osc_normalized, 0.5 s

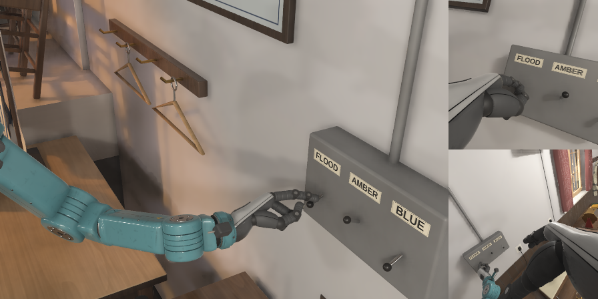R 272 20 1667, 25 83 -50, 96 -29 -2, 96, tips 15 -12 123, 21 106 124, 4 106 125. L 598 407 1341, 93 9 -37, -6 -92 -38, 0, tips 33 -78 95, 29 -110 121, 6 -40 64. Camera 673 -357 1902, -25 85 -47, 96 28 0

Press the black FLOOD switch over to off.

[0.000, 0.000, 0.000, 0.000, 0.000, 0.000, -1.00, 0.000, 0.000, 0.000, 0.000, 0.000, 0.000, 0.000, 0.000, 0.000, -0.487, -0.271, 0.089, 0.000, 0.000, 0.000, 1.00, 0.000, 0.000, 0.000, 0.000, 0.000, 0.000, 0.000, 0.000, 0.000]
